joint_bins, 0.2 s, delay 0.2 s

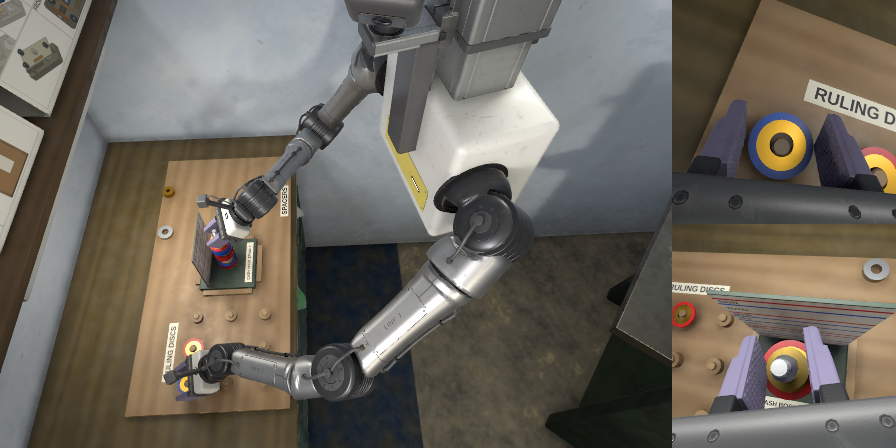R joints 17 22 -43 110 -7 -71 -131, 525 -126 1039, 77 1 -64, 1 -100 0, 33. L joints 50 19 -87 50 2 -28 -98, 684 173 895, 76 -6 -64, -7 -100 0, 58. Torso joints 562. Base. Camera 391 515 2068, -15 -49 -86, -95 30 -1

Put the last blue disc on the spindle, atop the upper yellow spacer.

128 128 128 128 128 128 128 125 128 128 128 129 128 128 128 130 128 128 128 128
